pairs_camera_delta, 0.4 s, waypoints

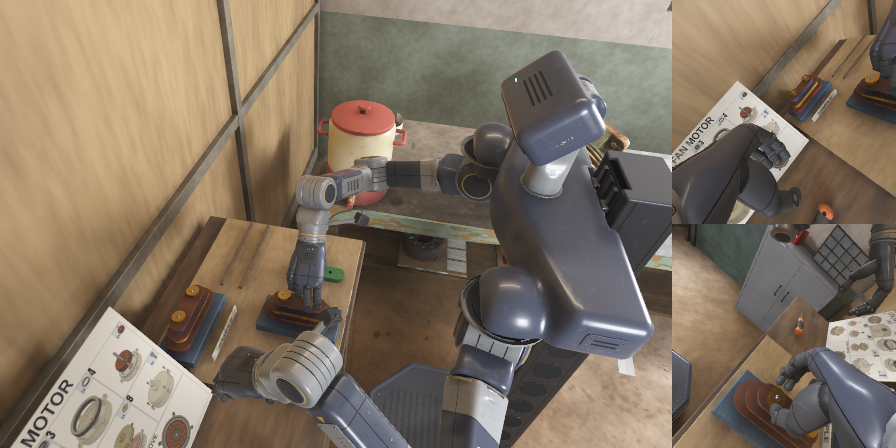R -47 162 970, -3 73 69, -12 68 -73, 25, tips 16 29 123, 24 69 125, 6 69 124, -10 40 65, -21 39 59. L -131 272 719, -3 72 69, 86 38 -35, 40, tips 15 -19 124, 21 -74 126, 4 -74 126, -12 -75 122, -27 -76 110. Base. Camera 912, 4 -72 -69

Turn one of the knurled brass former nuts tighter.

R: position x=+0 y=+7 z=+7 rotation rx=+0.0 ry=+0.0 rz=+0.1 grip=+8 thumb thumb_x=-1 thumb_y=-6 thumb_z=+1 index index_x=+0 index_y=+3 index_z=+0 middle middle_x=+0 middle_y=+2 middle_z=+0 ring ring_x=+0 ring_y=+1 ring_z=+0 little little_x=+1 little_y=+1 little_z=+0 | L: position x=+0 y=+0 z=+0 rotation rx=-0.3 ry=+0.2 rz=+0.3 grip=+1 thumb thumb_x=+0 thumb_y=+1 thumb_z=+0 index index_x=+0 index_y=-1 index_z=+0 middle middle_x=+0 middle_y=+0 middle_z=+0 ring ring_x=+0 ring_y=+0 ring_z=+0 little little_x=-1 little_y=+0 little_z=+0 | base forward=+1 left=+0 turn_left=+0.0
